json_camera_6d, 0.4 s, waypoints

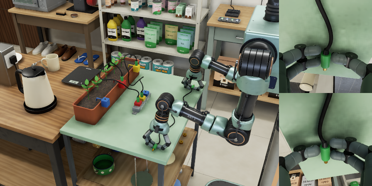R 307 -25 1851, 1 69 72, -90 -31 31, 14, tips 0 -17 128, 12 15 130, -12 15 131. L 72 248 1447, -16 89 44, 90 31 -31, 15, tips 0 17 128, 12 -15 130, -12 -15 131. Base. Camera 1827, -2 -83 -55
{"right": {"position": [0.307, -0.025, 1.851], "rotation": [-0.440, 0.651, -0.619, -0.898, -0.312, 0.311], "gripper": 0.014, "thumb": [0.000, -0.017, 0.128], "index": [0.012, 0.015, 0.130], "middle": [-0.012, 0.015, 0.131]}, "left": {"position": [0.072, 0.248, 1.447], "rotation": [0.412, -0.342, 0.844, 0.897, 0.312, -0.311], "gripper": 0.015, "thumb": [0.000, 0.017, 0.128], "index": [0.012, -0.015, 0.130], "middle": [-0.012, -0.015, 0.131]}, "base": [0.000, 0.000, 0.000]}

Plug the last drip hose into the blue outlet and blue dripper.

{"right": {"position": [0.306, -0.022, 1.852], "rotation": [-0.440, 0.651, -0.618, -0.898, -0.311, 0.311], "gripper": 0.013, "thumb": [0.000, -0.019, 0.129], "index": [0.012, 0.008, 0.130], "middle": [-0.012, 0.013, 0.131]}, "left": {"position": [0.071, 0.250, 1.449], "rotation": [0.412, -0.341, 0.845, 0.898, 0.311, -0.312], "gripper": 0.012, "thumb": [0.000, 0.019, 0.129], "index": [0.012, -0.008, 0.131], "middle": [-0.012, -0.013, 0.130]}, "base": [0.000, 0.000, 0.000]}
